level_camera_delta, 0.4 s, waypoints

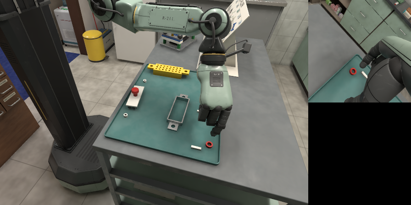R 176 413 381, 0 100 8, -2 8 -100, 52, tips 20 8 148, 20 104 150, 8 53 90, -13 49 80. Camera 1370, 1 68 74, 100 -1 0

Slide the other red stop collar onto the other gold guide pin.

R500480460493490499477t502516480i502484480m500500500r500500500
